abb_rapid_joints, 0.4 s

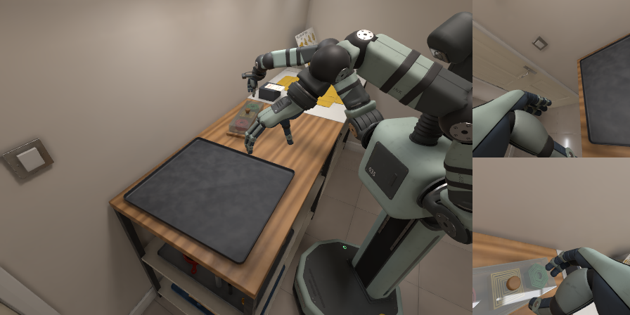R joints 155 27 -30 77 39 -30 15, 416 -656 1038, 2 -1 -100, 7 -100 1, 44, tips 12 11 104, 20 68 105, 5 68 105, -8 34 55. L joints 156 -1 55 61 73 -42 -30, 520 40 1224, 0 0 -100, -100 0 0, 81, tips 13 10 103, 18 -89 104, 3 -89 105, -11 -90 102. Torso joints 651. Base. Camera 662 479 1547, -11 -77 -63, -99 15 0
T_ROB_R: MoveAbsJ [154.5,27.5,-30.2,76.9,38.6,-29.9,14.6], vmax, fine, tool0;
T_ROB_R: g_MoveTo 44.5;
T_ROB_R: Set_thumb [12.2,11.0,104.3];
T_ROB_R: Set_index [19.7,68.1,105.1];
T_ROB_R: Set_middle [5.0,68.0,104.8];
T_ROB_R: Set_ring [-8.1,33.9,54.8];
T_ROB_L: MoveAbsJ [155.8,-1.5,54.8,61.4,72.7,-42.0,-29.8], vmax, fine, tool0;
T_ROB_L: g_MoveTo 80.6;
T_ROB_L: Set_thumb [12.6,10.3,103.3];
T_ROB_L: Set_index [17.7,-89.0,104.3];
T_ROB_L: Set_middle [3.3,-89.5,105.3];
T_ROB_L: Set_ring [-10.6,-90.1,102.1];
Set_torso [651.1];
Set_base [0.0,0.0,0.0];

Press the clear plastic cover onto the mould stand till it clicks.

T_ROB_R: MoveAbsJ [164.5,25.9,-30.3,91.7,42.0,-23.0,16.0], vmax, fine, tool0;
T_ROB_R: g_MoveTo 44.3;
T_ROB_R: Set_thumb [12.3,11.1,104.3];
T_ROB_R: Set_index [19.7,68.8,104.6];
T_ROB_R: Set_middle [5.0,68.5,105.0];
T_ROB_R: Set_ring [-8.1,33.9,54.9];
T_ROB_L: MoveAbsJ [155.7,-1.7,54.6,61.0,72.6,-42.1,-29.8], vmax, fine, tool0;
